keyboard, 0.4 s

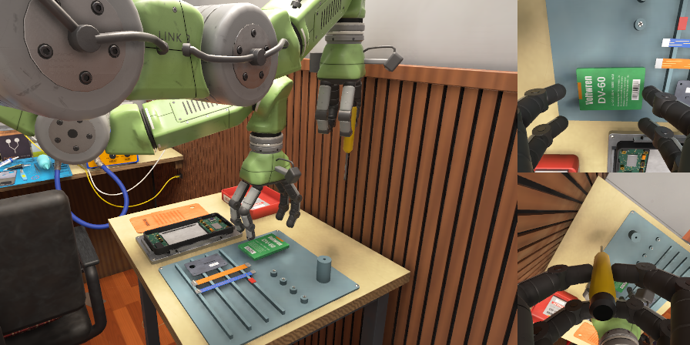R 134 157 630, 0 100 0, -38 0 -93, 11, tips 19 -14 130, 18 13 131, -18 6 130, -18 -6 130. L 13 339 658, 0 100 0, -84 0 -54, 74, tips 19 45 147, 18 -45 147, -18 -45 147, -18 45 147. Base. Camera 1218, 0 34 94, 100 0 0

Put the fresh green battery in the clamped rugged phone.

R> x11 L> a3 r5 s8 q2
